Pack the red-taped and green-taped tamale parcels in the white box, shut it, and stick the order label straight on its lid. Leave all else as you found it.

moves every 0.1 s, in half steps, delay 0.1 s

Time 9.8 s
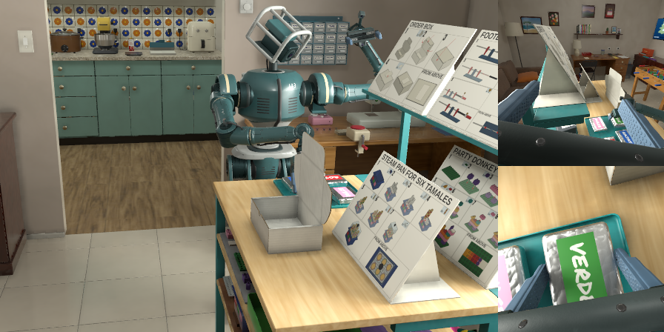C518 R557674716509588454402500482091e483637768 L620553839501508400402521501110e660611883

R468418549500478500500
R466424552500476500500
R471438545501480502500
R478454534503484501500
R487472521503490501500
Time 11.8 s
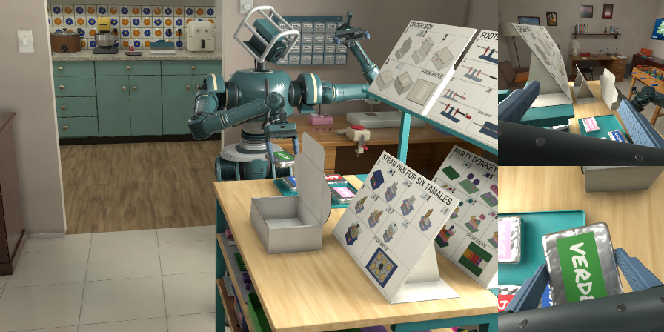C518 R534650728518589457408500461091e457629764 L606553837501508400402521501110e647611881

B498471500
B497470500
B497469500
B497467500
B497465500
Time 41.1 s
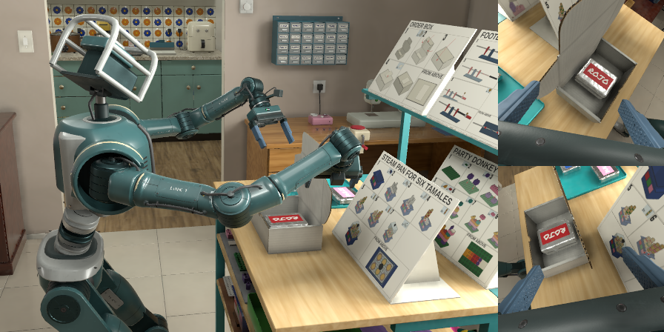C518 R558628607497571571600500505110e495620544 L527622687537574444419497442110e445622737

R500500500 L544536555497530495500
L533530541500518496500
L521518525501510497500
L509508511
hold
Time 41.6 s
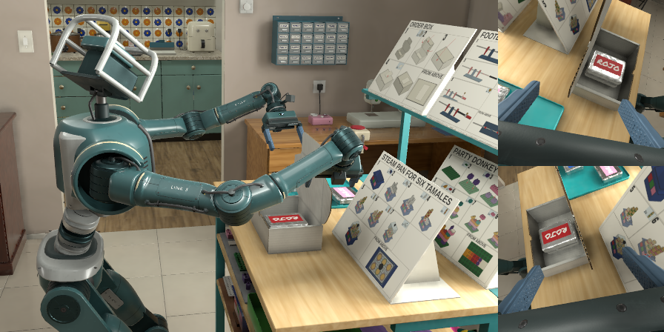C518 R558628607496571571600500506110e495619545 L536628699527570434408499460110e452621730

L500502500502500499500
hold
hold
R499516510501502502460 L506510487497500499460
R499532522502506503460 L513522474496502500460
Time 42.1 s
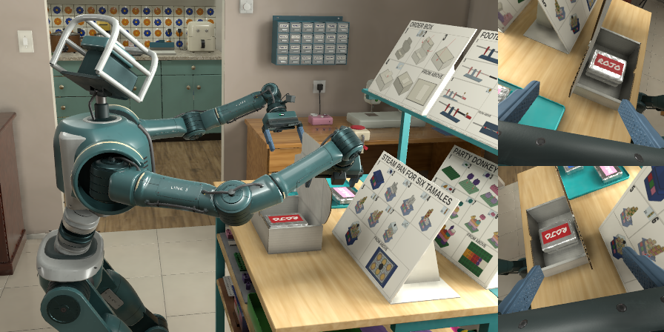C518 R558628607496571571600500506110e495619545 L536629699528570435408500461110e452621730

R499542531504506502460 L517530465496504500460
R499540531503504501460 L517530465496502500460
R498532529501502502460 L512526470497500499460
R498524524500500500460 L508522477500500500460
R499514514500500500460 L504512486500500500460
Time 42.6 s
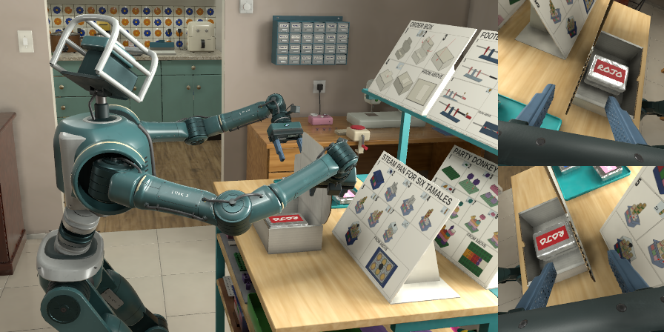C518 R557638614497569572600502502068e495625546 L540636690527568432408498462066e455625727

R499504505500500500467
L500500500
R500500500
R502500499500500500464 L501500502500500500465
L500500500
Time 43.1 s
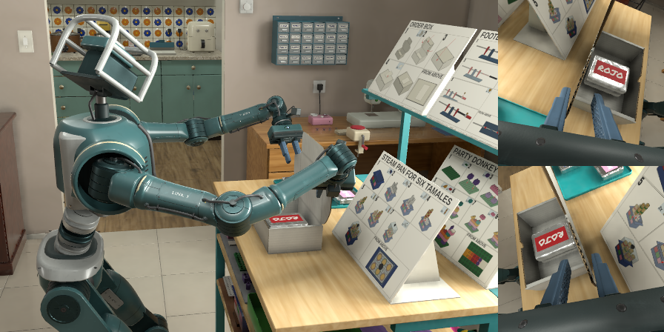C518 R557639616497569572600502502026e495626546 L540637689526568432408498462026e455626726

hold
hold
hold
hold
R499500498500502500500
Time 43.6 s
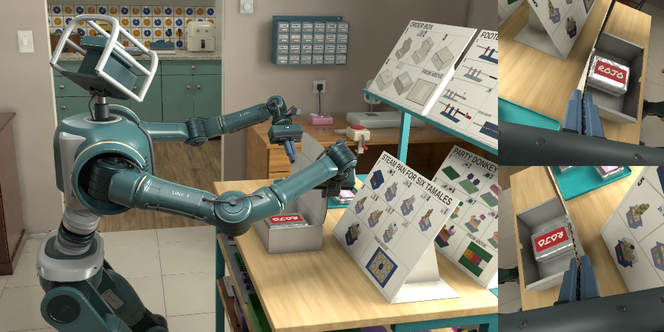C518 R557639616497569572600502502002e495626547 L540637689526568432407498462002e455625726

R497500499500510500500 L497500499500492500500
R493500500498520501500 L495500499503482501500
R488500500498530501500 L491500496503470501500
R487502501498536501500 L490498494503464501500
R485502502498540501500 L489498493501458502500e464518530
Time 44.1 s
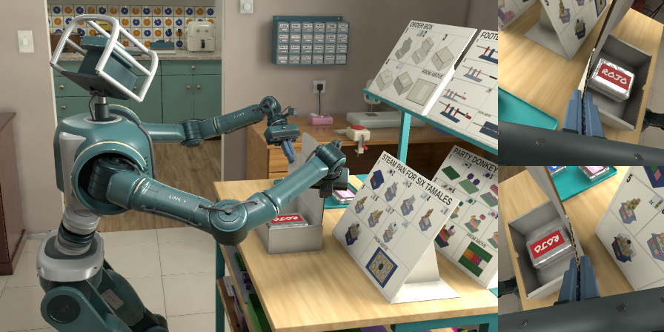C518 R556639616510569571599501485002e492629541 L539637689537568437415498448002e451628730

R484502505497546502500 L488498491501454502500e465514527
R483502507497550502500 L487496489501450502500e470504524
R482502508497552502500 L487496486501448502500e480500517
R483502510497554502500 L490496483501446502500e491498508
R484502512495554503500 L491494480501446502500e503490501
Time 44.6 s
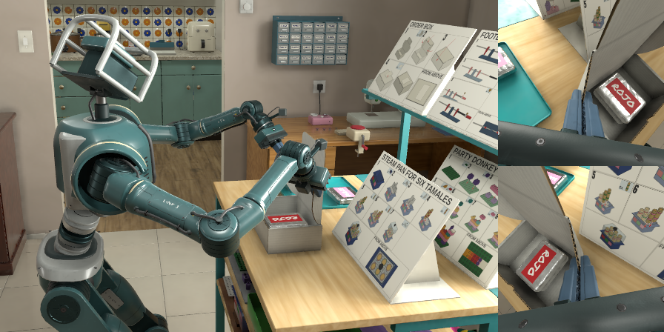C518 R551638617540569560582501443002e488632531 L536637686560569460446498416002e442631737

R485504514496554505500 L492496479499446503500e516490491
R486504515495554503500 L494496478499446503500
R488504516495552503500 L497494479498448501500
R489502518497548502500 L498494480498452501500
R488504516497544502500 L498496480500456500500
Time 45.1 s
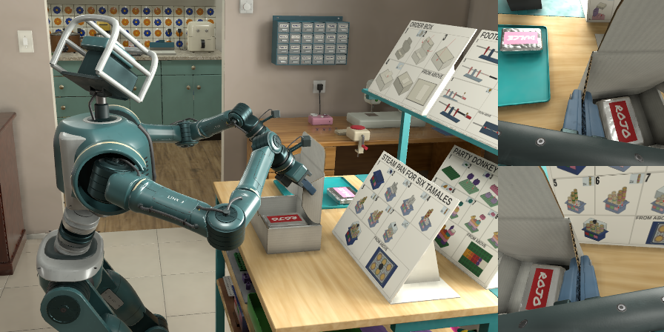C518 R548638621564570532544502410002e491630536 L534637681571571495495498400002e446630734

R487506514497538499500 L496498481499460498500
R481510511499532498500 L487502482498468497500
R473514509501526497500 L477508481497474495500
R465522504501516495500e501500506 L471514482498484492500
R462532499501504495500e495504484 L468520484498496492500
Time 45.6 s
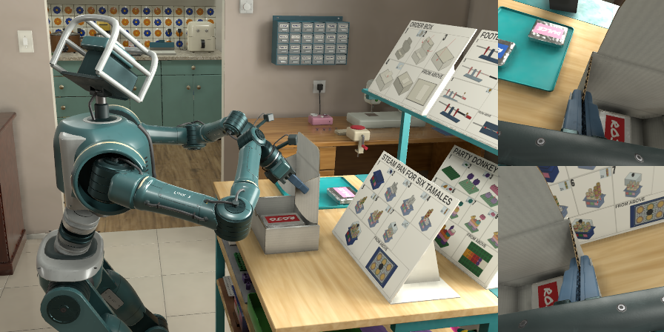C518 R544639623574566511513502401002e494630548 L530639677572567520528498404002e454630726

R460542495502498496500e490516476 L464530486496502493500
R460552495502496499500 L463540484497504495500
R461560497501496502500 L466548485498504497500
R467566499501496502500 L470552488496504498500
R472570500501496502500 L474556487496506498500
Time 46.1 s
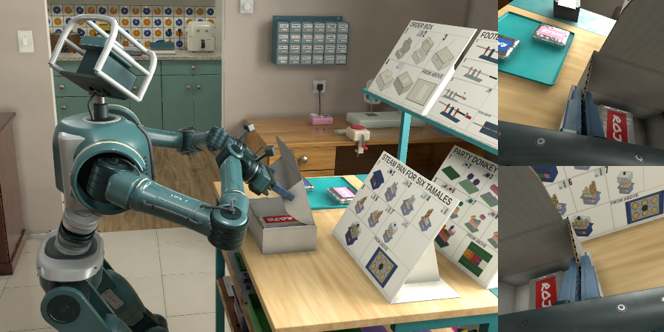C518 R534644621583554513512505401003e492633542 L521644675581555522529496404003e449636729

R475572501501496502500 L480558489496506498500
R483572503499496503500e495496484 L486556487496508498500e486488520
R488568503499494503500e514440487 L492552486496508498500e502424527
R493558504498494504500e521412500 L497542483498510497500e519392517
R499546503497496502500e520412511 L500530488499510498500e522390506
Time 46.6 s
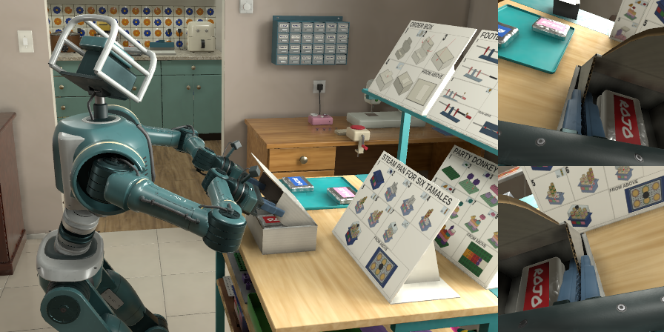C518 R528656621587546516514508401003e490633538 L515657674585547521528493404003e446634733

R504532502e513442514 L505518493501508502500e516424500
R507522500e507472508 Le505462497
Re501494502 L508504493
L503504494
R504518502496498509514 L503504494500506504514
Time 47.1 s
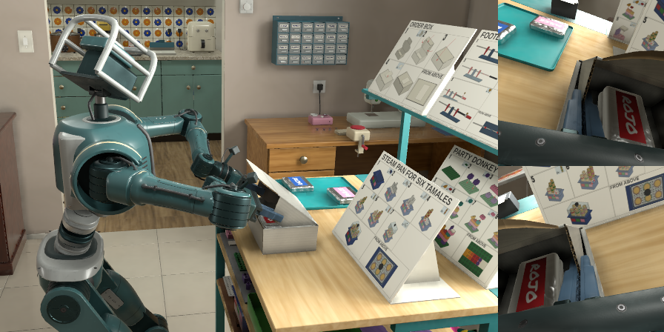C518 R527659621588544517515508401002e493620539 L515659674587545521527492404002e449619733

hold
hold
hold
R500498500498500501500 L500500500
R489496497497500502500 L486494496
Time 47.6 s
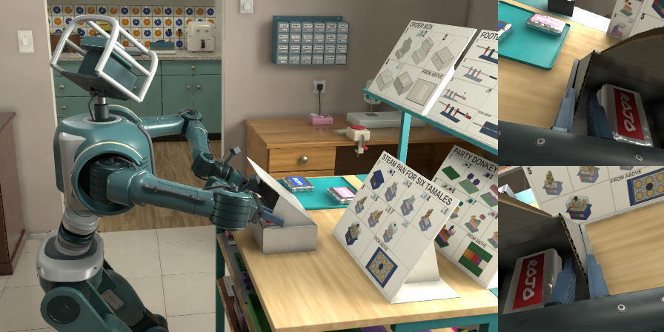C518 R528661621587547517516507401016e493620539 L515659673587546518525492403016e449619733

R471490494496500505500 L468484493
R460484479491498512500 L457478493493500504500
R463482461482498520500 L455476498484498512500
R477478437469496530500 L463480508466494525500e462476534
R488474412459492540500 L470482515449492536500
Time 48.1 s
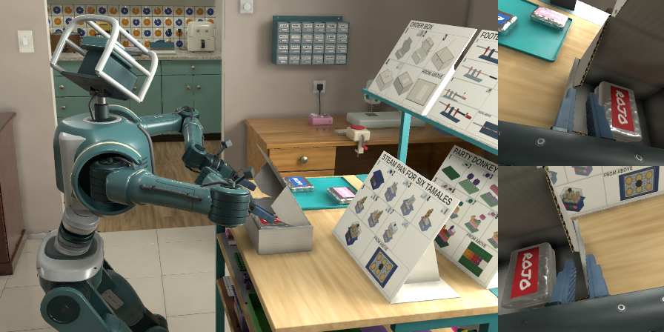C518 R520658615580558513517498401016e492617536 L506655672583553515526486404016e447617736

R495462404461484548500 L474482520440492540500
R499450406468476553500 L477482520437492539500
R504438424480466553500 L482478520434492538500
R510432446494456550500 L485474518433492537500
R517434474509450543500 L491472517434492534500
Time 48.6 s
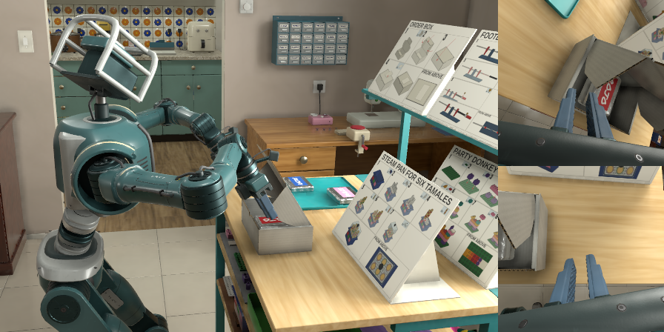C518 R520645592546589506544483412016e480604517 L500649676560578481544448427016e427613748

R524438498518446536500 L495468515433494532500
R530446520525444527500e507498508 L501464513432494530500
R534456534531442521500e520500523 L506462515429496530500
R538464545531442514500 L513462514430498527500
R540468553533442509500 L519458512429500525500
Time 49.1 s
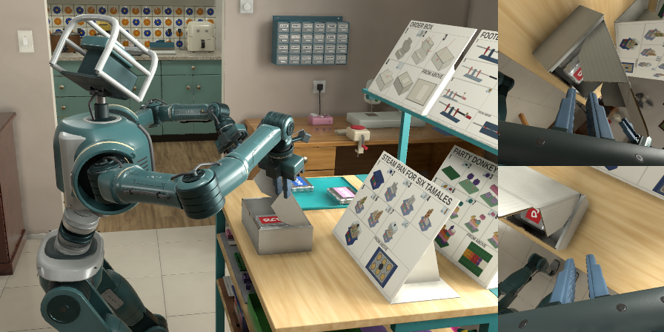C518 R527630595509592539583515446016e479603515 L500639680541565436565430471016e414616752

R541474562533440504500 L525454511428504523500
R543480565532440500500 L533452509427506522500
R542486564529444495500 L539452507430510520500
R538488557524452493500 L542454505438512517500
R528492544519464493500 L536464502451512512500
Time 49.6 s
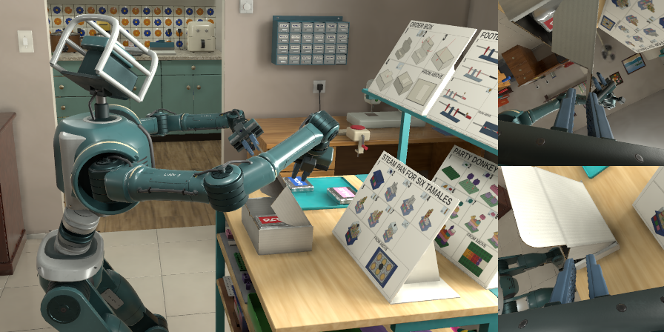C518 R538624611480578560597524501016e491606534 L508626684527518406578438511016e419625750

R519496533514474496500 L527474498466510508500
R512498516508486498500 L515486498480506505500
hold
hold
hold
